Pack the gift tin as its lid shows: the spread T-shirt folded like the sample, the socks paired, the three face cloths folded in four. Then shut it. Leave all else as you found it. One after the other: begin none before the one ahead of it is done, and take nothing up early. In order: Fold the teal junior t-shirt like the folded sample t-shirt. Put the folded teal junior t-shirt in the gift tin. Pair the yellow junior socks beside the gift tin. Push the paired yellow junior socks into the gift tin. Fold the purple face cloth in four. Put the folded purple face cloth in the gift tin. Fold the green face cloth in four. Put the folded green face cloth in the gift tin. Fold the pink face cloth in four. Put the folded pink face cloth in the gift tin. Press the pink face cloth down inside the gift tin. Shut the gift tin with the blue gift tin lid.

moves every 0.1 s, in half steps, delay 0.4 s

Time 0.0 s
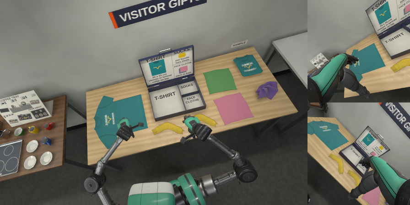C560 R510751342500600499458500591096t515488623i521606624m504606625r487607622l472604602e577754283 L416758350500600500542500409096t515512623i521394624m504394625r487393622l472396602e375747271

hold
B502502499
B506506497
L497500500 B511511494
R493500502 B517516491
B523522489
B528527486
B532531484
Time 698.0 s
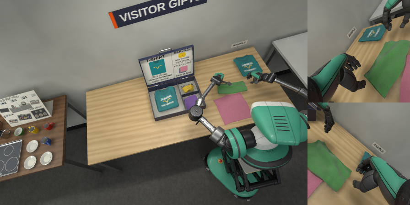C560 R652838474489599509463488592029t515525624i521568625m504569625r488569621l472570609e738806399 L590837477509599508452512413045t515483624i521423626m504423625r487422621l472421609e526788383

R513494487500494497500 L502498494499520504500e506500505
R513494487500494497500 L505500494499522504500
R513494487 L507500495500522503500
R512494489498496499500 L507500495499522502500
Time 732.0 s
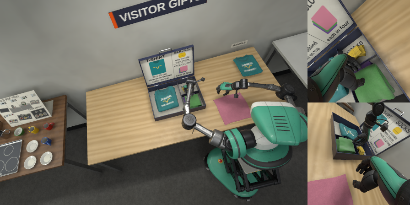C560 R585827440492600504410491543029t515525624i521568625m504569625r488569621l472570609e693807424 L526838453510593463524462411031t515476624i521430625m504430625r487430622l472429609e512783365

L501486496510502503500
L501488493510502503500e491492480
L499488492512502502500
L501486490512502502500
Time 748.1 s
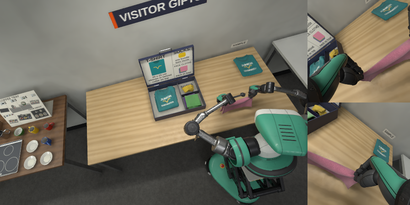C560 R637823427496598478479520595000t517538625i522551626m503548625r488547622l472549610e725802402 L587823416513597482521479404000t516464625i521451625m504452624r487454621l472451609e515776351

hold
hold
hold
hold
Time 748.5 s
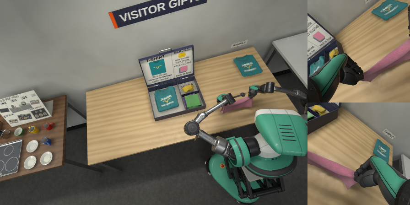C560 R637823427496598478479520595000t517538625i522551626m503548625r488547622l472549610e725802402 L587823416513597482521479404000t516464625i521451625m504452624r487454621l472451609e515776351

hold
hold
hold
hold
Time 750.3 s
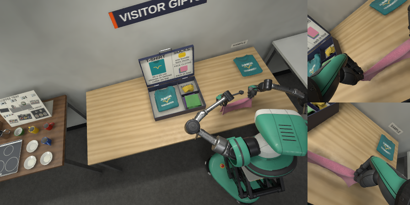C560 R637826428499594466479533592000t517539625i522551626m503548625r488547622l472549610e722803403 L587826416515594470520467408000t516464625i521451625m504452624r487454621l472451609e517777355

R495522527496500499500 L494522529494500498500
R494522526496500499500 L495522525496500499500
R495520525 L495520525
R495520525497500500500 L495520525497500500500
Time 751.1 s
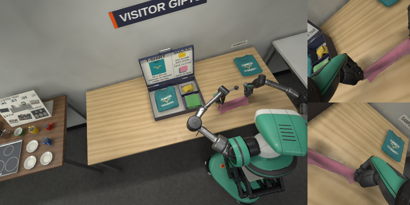C560 R635835438501590457480542588000t517539625i522551626m504548625r488547622l472549610e716807406 L584835426518590460519457412000t516464625i521451625m504452624r487454621l472451609e522782362

R495520525497500500500 L495520525e511510515
R494520523 L494518526500498500500e511506512
R495522525 L494520523
R495518525500500500500 L495520525498500499500
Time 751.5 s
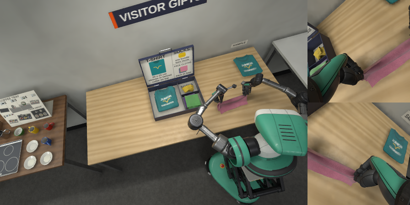C560 R634840443502589454481545587000t517539625i522551626m504548625r488547622l472549610e713808407 L583840431518589457519454413000t516464625i521451625m504452624r487454621l472451609e524783365

R496518520 L496518520
R496514517 L496514517
R497510513500500500500 L497510513
R498506509 L498506509
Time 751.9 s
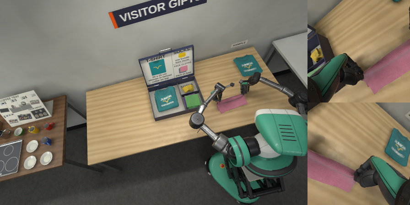C560 R633844448502588453481546586000t517539625i522551626m504548625r488547622l472549610e710809407 L582844437518588457520454414000t516464625i521451625m504452624r487454621l472451609e527785368

R499502504 L499502504
hold
hold
hold
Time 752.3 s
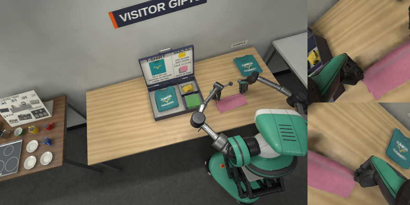C560 R632847452502588452481547586000t517539625i522551626m504548625r488547622l472549610e708809408 L581847440519588456519453414000t516464625i521451625m504452624r487454621l472451609e528786370

R502502501 L499500502
R500504503498502499500 L499502504
R499506504 L499506507497502500500
R498506506497504500500 L499508510497504500500
R499510507497504500500 L498510512496504499500
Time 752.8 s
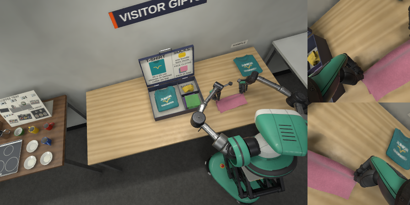C560 R632848452502588453481547586000t517539625i522551626m504548625r488547622l472549610e708809408 L581848441519588457519453414000t516464625i521451625m504452624r487454621l472451609e528787370

R499510507497504500500 L497510513497504497500
R499510504497504500500 L497510513498504499500
R499510504497504500500 L498510514497504500500
R499510504497504497500 L498510514497504500500
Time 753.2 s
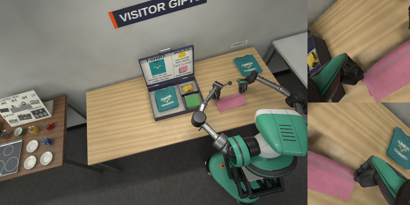C560 R632849453501587451483548586000t517539625i522551626m504548625r488547622l472549610e706810408 L581849443518587454517451414000t516464625i521451625m504452624r487454621l472451609e530788372

R499508504497506497500 L498510514497506500500
R499506504497504500500 L498508512497506500500
R500506503497504500500 L498506509497504500500
R500504500 L499502507
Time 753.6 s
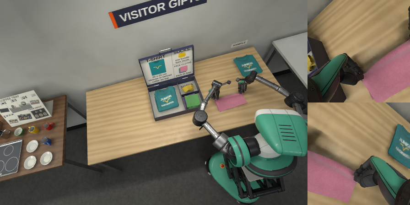C560 R631852454500586449486551585000t517539625i522551626m504548625r488547622l472549610e705811409 L580852446517586452514449415000t516464625i521451625m504452624r487454621l472451609e533789374

R500504500498502499500 L499502504498502499500
R500502500
L500500500500500500500
hold
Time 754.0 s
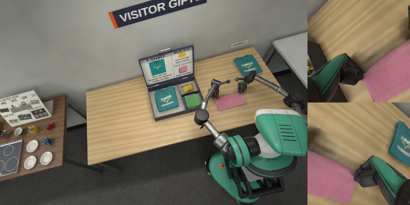C560 R631853455499585447488552584000t517538625i522551626m504548625r488547622l472549610e704811409 L580853448516585450512448416000t516464625i521451625m504452624r487454621l472451609e536790376

hold
R500500503497500500500 L499500502497500500500
R498502506493500499500 L499502504493500499500
R497502510490500499500 L498504509490498499500
R497504513488498498500 L497504510488498498500
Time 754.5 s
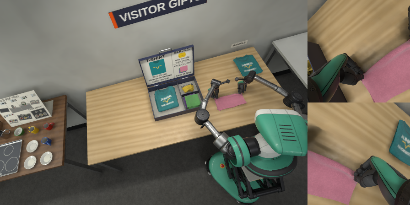C560 R631853455499585447489553584000t517538625i522551626m504548625r488547622l472549610e703811409 L580853448516585449511447416000t516464625i521451625m504452624r487454621l472451609e536791376

R498504514488498498500 L498504512488498498500
R498504512488498498500 L499504510488500498500
R498502509490498499500 L499502507490500499500
R498502506 L499502504
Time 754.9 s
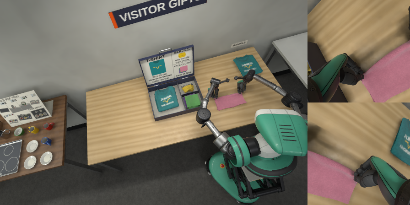C560 R631854457500581441489558580000t517538625i522551626m504548625r488547622l472549610e699810410 L579854449517581444512442420000t516464625i521451625m504452624r487454621l472451609e540792379

R499500502498500499500 L499502502497500500500
R500500500
R500500500500500500500
L500498500
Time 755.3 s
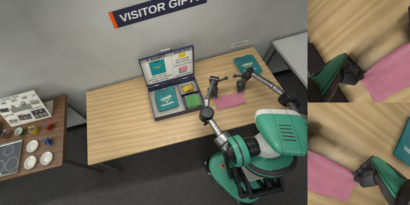C560 R630854459501577436488564576000t517539625i522551626m504548625r488547622l472549610e694809411 L579854451518577439511436424000t516464625i521451625m504452624r487454621l472451609e546793382

Lm501506497r500499500
R500496500503500500500t501522490i498489495m500499498r499505501l499505500 L500496500503500500500t502476490i499507497m501500499r500494501l499495501
R500494500504500501500t499502497i499506500m500510500r500513501l499514501 L500494500506500499500t500495497i500493500m500489501r499487501l499487501
R500492500507500501500t498488500i499515500m500519502r500520500l499519500 L499494502507500501500t499509499i500484501m500481502r500485500l500479501
R502494501507500501500t498485501i498515500m500516501l500513500 L499494502507498501500t499514500i500484499m500484500r500485500l500484500
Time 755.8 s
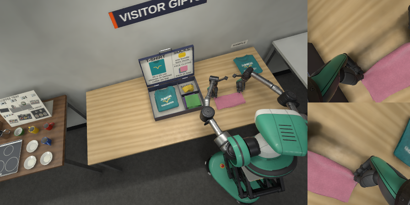C560 R630855459501576436488564576000t517539625i522551626m504548625r488547622l472549610e694809411 L579855451518576438511436424000t516464625i521451625m504452624r487454621l472451609e546793382

R499494502507500501500t499486501i499513499m500512500r500510499l501506499 L500494500506500502500t500515501i500486499m500489500r501489500l501494499
R499494502506500502500t500494500i499505499m500504499l501504499 L500494500507500501500t500506500i500494499m500496500r501494500l501497499
R500494500506500502500t500499500r500501500 L500494500507500501500t500501500i500499500
R502494501507500501500 L500492500506500499500e491488495
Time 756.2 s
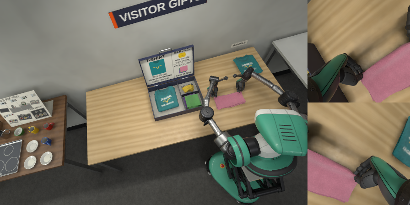C560 R630854459501579439488561578012t515534624i522561626m504562626r487563622l471565610e695809411 L579854452518579441512439422012t515466624i521440626m504438625r487440622l471434611e544793381

R499494502507500501500 L500492500506500499500
R499494502506500499500 L499494502506500502500
R498496499503500500500 L499498502
hold
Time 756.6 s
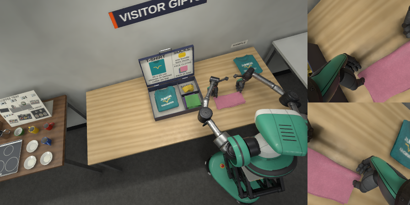C560 R630853460500582442487557581029t515525624i521569625m504569625r487569622l472570609e697809411 L579853452517582445512443419029t515475624i521431625m504431625r488432622l472429610e542791380

L501498498501500498500
hold
hold
R500494503504500501500 L499496502503502500500t500503500i500497500m500497500r500496500l500497500
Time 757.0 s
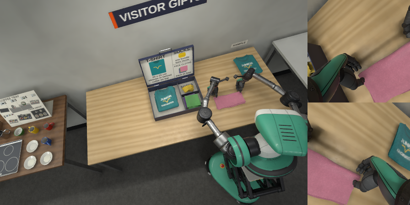C560 R630852460500584445487554583029t515525624i521569625m504569625r487569622l472571609e698809410 L579852452516584448513445417028t515475624i521431625m504431625r488431622l472429609e541790379

R502490507506498502500e509490502 L498492506507504501500t500509500i500491500m500492500r500491500l500491500
R501486511510494503500 L496486507510504501500t500511500i500490500m500490500r500490500l500490500
R500482513513492503500 L497482510514506502500t500508500
R499480510516492503500 L497478510517508501500
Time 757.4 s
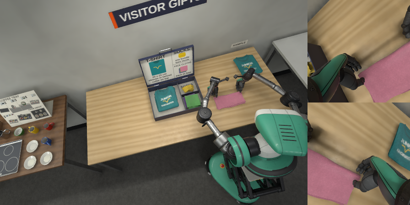C560 R630852460500584445487554583029t515525625i521569625m504569625r487569622l472571609e698809410 L579852452517584448512446417028t515475624i521431625m504431625r488431622l472429609e540790379

R502478510517492504500 L496478507517510501500
R505480507517490504500 L496480505517510501500r500499500
R506482502515490504500 L502482501517512501500
R510484498513490503500 L501482498513514500500
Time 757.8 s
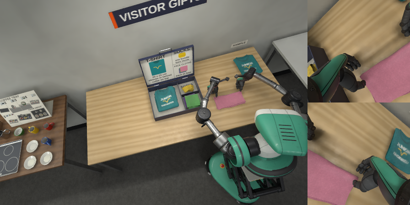C560 R630849463500588452483547586029t515525624i521569625m504569625r487569622l472571609e701807411 L578849455514588455509454412049t515485624i521421625m504421625r488421622l472419610e537789377

R511484493512490502500 L501482496511518499500
R513486490509490502500 L499484494510518501500
R514486486509490502500 L504484493508520499500
R517486483510490503500 L505482491508520499500
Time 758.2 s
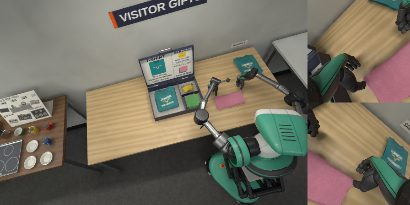C560 R631845464501593463475536590029t515525624i521569625m504569625r487569622l472571609e706807409 L578845456510593465502465406050t515486624i521421625m504421625r488420622l472419610e533787374

R519486480510490503500 L503484490508520499500
R521486478509492502500 L502484488508518499500e484492484
R519486477509492502500 L503486487508518499500
R520488475509490502500 L505486488511520499500
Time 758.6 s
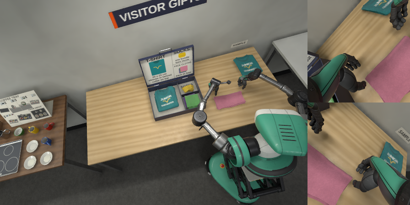C560 R634843462502595470468529590029t515525624i521569625m504569625r487569622l472571609e712807407 L578842455506595470488471405050t515486624i521421625m504421625r488420622l472419610e530787372

R522490474509490502500 L505488488508520499500
R522488474509490502500 L503488487508518499500
R522490474509490502500 L504490485508518499500
R520492475509490502500 L504492485508520499500
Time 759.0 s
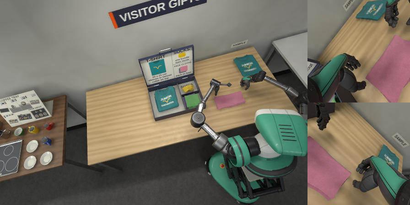C560 R638840458501597477462521590029t515525624i521569625m504569625r487569622l472571609e720807403 L578839453502597477475478406050t515486624i521421625m504421625r488420622l472419610e527786368

R519490477509490502500 L505494488508520499500
R518492478509490502500 L505496488508520499500
R517494480507490504500 L505496488508520499500
R517494480506492502500 L505498488507520498500
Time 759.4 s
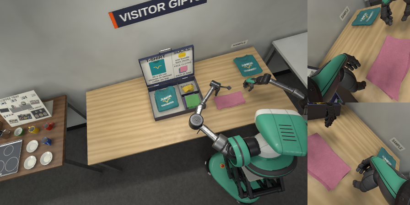C560 R643838453501599484455515588029t515525624i520569625m504569625r487569622l472571609e728807398 L579837450499599483462484409050t515486624i521421625m504421625r488420622l472419610e524787365

R515494482504494501500 L505498488504520498500
R515496482503496500500 L507500488501520498500
R514496483503494500500 L509500489501520498500
R514494483503494503500 L511500491501522498500e498500499
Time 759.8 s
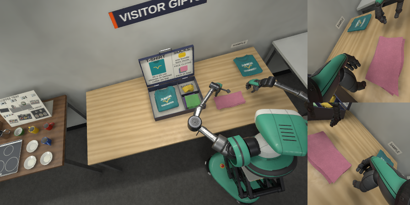C560 R646836449500600491448508585029t515525624i521569625m504569625r487569622l472571609e734806393 L580836448498599490448490415050t515486624i521421625m504421625r488420622l472419610e521788363

R514494483503494503500 L512500489501522498500
R514496483504496501500 L513498490503520497500
R513496482503494500500 L515498489504520498500
R514496480503494500500 L515500489503520500500
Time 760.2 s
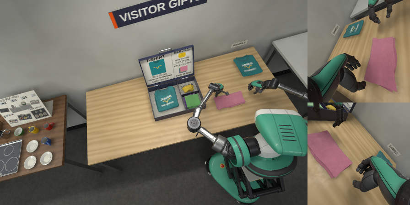C560 R650836445500600493445505583029t515525624i520569625m504569625r487569622l472571609e739805389 L582836446498600492436492423050t515486624i521421625m504421625r488420622l472419610e521789362

R514494483504494501500 L516502490501522498500
R514496483503496503500 L517500488503522497500
R513498485503496503500 L517500488503520497500
R511496483503494500500 L520500488501520498500
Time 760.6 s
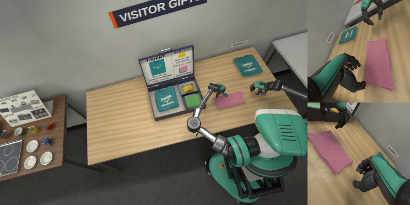C560 R653835442499600496441503581029t515525624i520569625m504569625r487569622l472571609e743803385 L584836444498600494425495434050t515486624i521421625m504421625r488420622l472419610e521791363

R511496483503494500500 L522502490503522500500
R513498482504494501500 L520502488503522500500
R514498483504494501500 L520502488501520498500
R511498483503494503500 L523500488503520497500
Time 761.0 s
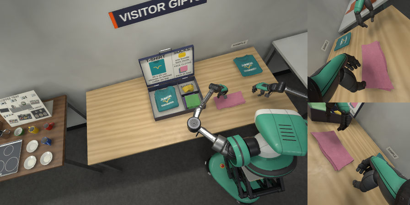C560 R655834438498600499439500579029t515525625i520569625m504569625r487569622l472571609e747801380 L588836442499600496416497446050t515486624i521421625m504421625r488420622l472419610e522792364

R510498485503494503500 L522500490503520497500
R509498486 L519502490503518500500e508498509
R509498489503498500500 L516502490501516498500
R506500490502496501500 L514500493501512498500
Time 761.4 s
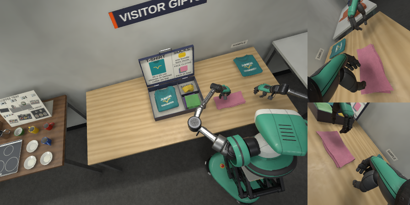C560 R658834435498600502435497576029t515525624i520569625m504569625r487569622l472571609e750798375 L593837440499600498408498460050t515486624i521421625m504421625r488420622l472419610e523794365

R505500494 L509500495501508498500
hold
hold
hold
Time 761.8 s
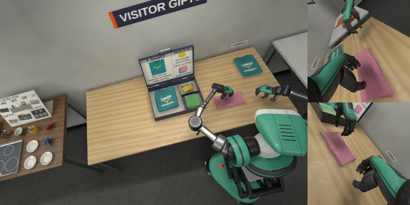C560 R660833433497600504433495574029t515525624i520569625m504569625r487569622l472571609e752796370 L597837438500600500404500472050t515486624i521421625m504421625r488420622l472419610e525794367

L503504500t500502500i500498500m500498500r500498500l500497500
L504510501500502500500
L509518502
L512522502500502500500
L514526502500502500500
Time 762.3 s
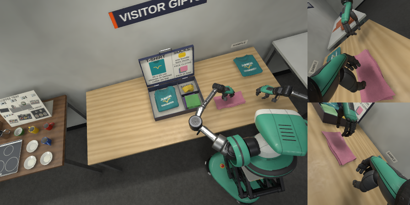C560 R660833432496600504432495573029t515525624i520569625m504569625r487569622l472571609e752796370 L598837437500600500403501475050t515486624i521421625m504421625r488420622l472419610e525795367

L516526503
L516528503501502498500
L516528503501504498500
L516528503
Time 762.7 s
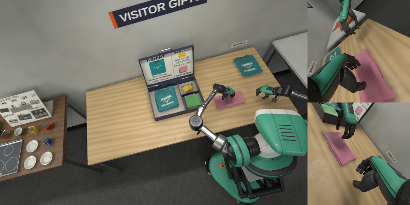C560 R660833432496600504432495574029t515525624i520569625m504569625r487569622l472571609e752796370 L600841438500600500403500476053t515488624i521419625m504419625r488418622l472416610e526797368

L516528503500502500500
L514526502498502499500
L512520502501502498500e506504505
L507514501501502498500
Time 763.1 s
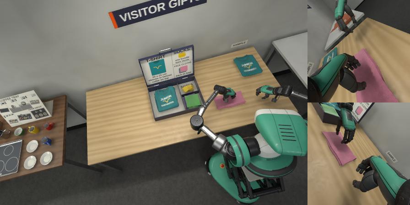C560 R660833432496600504432495574029t515525624i520569625m504569625r487569622l472571609e752796370 L603847438501600501402501478054t515488624i521419625m504419625r488418622l472416610e528800370

L506510499
hold
hold
hold
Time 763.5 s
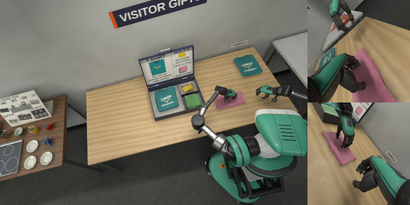C560 R660834432496600504432495574029t515525624i520569625m504569625r487569622l472571609e752796370 L606853439502600501402502480054t515488624i521419625m504419625r488418622l472416610e530801371

L500504500
L500510500
L500512500
L500512500
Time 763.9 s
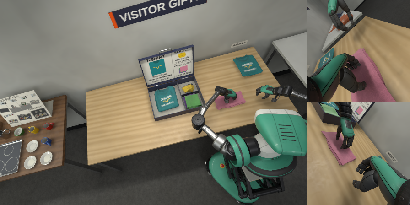C560 R660833432496600504432495574029t515525624i520569625m504569625r487569622l472571609e752796370 L606854439502600500402502480054t515488624i521419625m504419625r488418622l472416610e530802371

L500512500
L500510500
L500506500
hold
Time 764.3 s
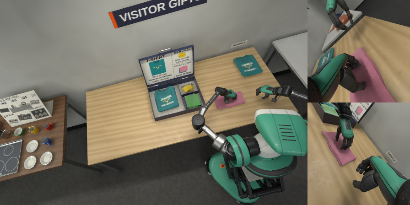C560 R660833432496600504432495574029t515525624i520569625m504569625r487569622l472571609e752796370 L606856439502600500402502480054t515488624i521419625m504419625r488418622l472416610e531803371

hold
Lt500494500i500505500m500505500r500505500l500504500
hold
Li500505500m500505500r500505500l500504500
Lt501495500i500505500m500505500r500505500l500504500
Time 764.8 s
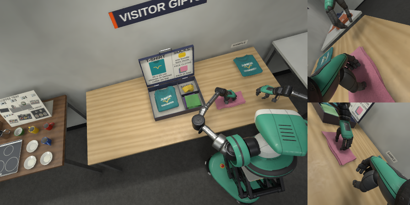C560 R660833432496600504432495574029t515525624i520569625m504569625r487569622l472571609e752796370 L606857439502600500402502480054t515488624i521419625m504419625r488418622l472416610e531804371

Li500505500m500505500r500505500
Lt500496500i500505500m500505500r500505500l500504500
Lt500496500i500505500m500505500r500505500l500504500
Lt500496500i500505500m500505500r500505500l500504500
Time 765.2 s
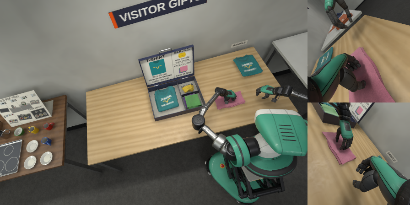C560 R660833432496600504432495574029t515525624i520569625m504569625r487569622l472571609e752796370 L606857439502600500402502480044t515483624i521425625m504424625r488424622l472421610e531804371

Lt500495500i500505500m500505500r500506500l500504500
Lt500495500i500505500m500505500r500506500l500505500
Lt500495500i500505500m500505500r500506500l500505500
Lt500494500i500505500m500505500r500506500l500505500
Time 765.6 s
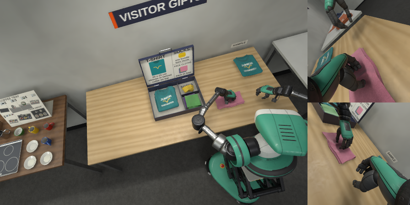C560 R660833432496600504432495574029t515525624i520569625m504569625r487569622l472571609e752796370 L606857439502600500402502480035t515480624i521430625m504430625r488431622l472426610e531804371

Lt500494500i500506500m500505500r500506500l500506500
Lt501494500i500506500m500506500r500506500l500506500
Lt501493500i500506500m500506500r500506500l501506500
Lt500493500i500507500m500506500r500506500l501506500
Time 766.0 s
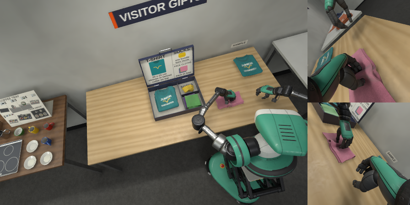C560 R660833432496600504432495574029t515525624i520569625m504569625r487569622l472571609e752796370 L607857439502600500402502480025t514476625i521436626m504436625r488438622l472432610e531804371

Lt500492499i500508499m500506499r500506499l500506500
Lt500496499i500508499m500507499r500506499l500506500
Li500508499m500507499r500505500l500506500
Li500508498m500506499l500506499
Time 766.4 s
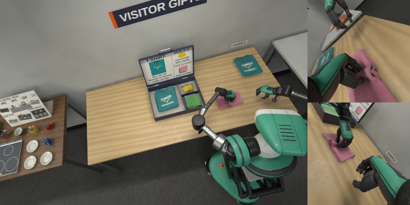C560 R660833432496600504432495574029t515525624i520569625m504569625r487569622l472571609e752796370 L607857439502600501402502480015t515472625i521441626m504441626r488446622l473440610e531804371

Li500508498m501507499l500506499
Li500504499m501507499
Lt502482496i499509497m501504498
Lt503469491i498515494m501507496
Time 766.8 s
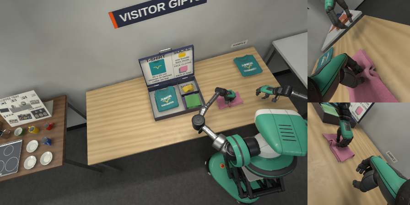C560 R660833432496600504432495574029t515525624i520569625m504569625r487569622l472571609e752796370 L607857439502600501402502480011t514473625i521447626m503447626r487452622l472448609e531804371

Lt505461485i497520491m501510494
hold
Lt505464485i497520491
Lt505464485m500510496
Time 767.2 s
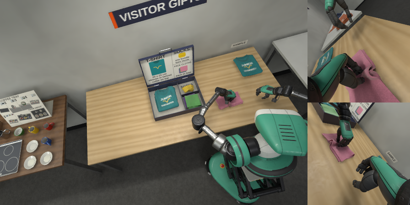C560 R660833432496600504432495574029t515525624i520569625m504569625r487569622l472571609e752796370 L607857439502600501402502480007t514471625i521449626m504449626r488453622l472451609e531804371

Lm499511495
Lt506463485i497519491
Lt506463484m500510495r500501499
Lt507462484i497519491
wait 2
